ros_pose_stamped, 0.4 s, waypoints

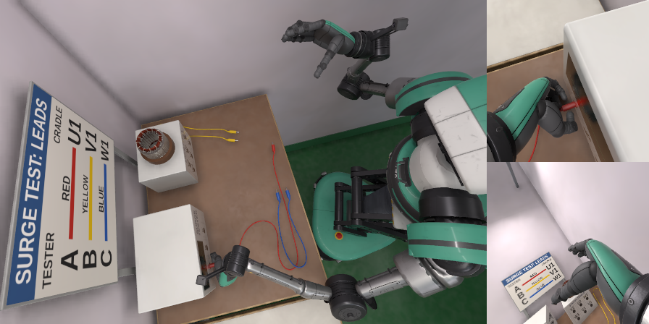R 465 -177 1303, 66 75 -5, 69 -58 44, 96, tips 15 -12 123, 21 106 124, 4 106 125, -13 107 122, -28 104 102. L 669 355 883, 60 -29 -74, 28 -80 54, 16, tips 17 -25 107, 17 -68 108, 6 -43 72, -10 -40 63, -22 -40 57. Base. Camera 504 280 1751, 13 -33 -93, -98 -15 -9
right_pose: {position: {x: 0.4646, y: -0.1769, z: 1.3034}, orientation: {x: -0.577, y: -0.439, z: -0.676, w: 0.135}}
right_gripper: {position: 0.0960}
right_thumb: {thumb_x: 0.0149, thumb_y: -0.0119, thumb_z: 0.1231}
right_index: {index_x: 0.0211, index_y: 0.1056, index_z: 0.1242}
right_middle: {middle_x: 0.0039, middle_y: 0.1062, middle_z: 0.1253}
right_ring: {ring_x: -0.0126, ring_y: 0.1067, ring_z: 0.1216}
right_little: {little_x: -0.0281, little_y: 0.1044, little_z: 0.1022}
left_pose: {position: {x: 0.6694, y: 0.3545, z: 0.8826}, orientation: {x: 0.907, y: 0.223, z: 0.277, w: 0.227}}
left_gripper: {position: 0.0156}
left_thumb: {thumb_x: 0.0173, thumb_y: -0.0253, thumb_z: 0.1068}
left_index: {index_x: 0.0170, index_y: -0.0685, index_z: 0.1083}
left_middle: {middle_x: 0.0065, middle_y: -0.0433, middle_z: 0.0723}
left_ring: {ring_x: -0.0102, ring_y: -0.0405, ring_z: 0.0635}
left_little: {little_x: -0.0218, little_y: -0.0400, little_z: 0.0565}
base: {forward: 0.0000, left: 0.0000, turn_left: 0.000}

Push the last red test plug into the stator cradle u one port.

right_pose: {position: {x: 0.4644, y: -0.1767, z: 1.3034}, orientation: {x: -0.577, y: -0.439, z: -0.676, w: 0.135}}
left_pose: {position: {x: 0.6654, y: 0.3570, z: 0.8891}, orientation: {x: 0.905, y: 0.228, z: 0.279, w: 0.226}}
left_gripper: {position: 0.0157}
left_thumb: {thumb_x: 0.0175, thumb_y: -0.0258, thumb_z: 0.1068}
left_index: {index_x: 0.0172, index_y: -0.0679, index_z: 0.1083}
left_middle: {middle_x: 0.0065, middle_y: -0.0438, middle_z: 0.0741}
left_ring: {ring_x: -0.0102, ring_y: -0.0403, ring_z: 0.0660}
left_little: {little_x: -0.0208, little_y: -0.0396, little_z: 0.0596}
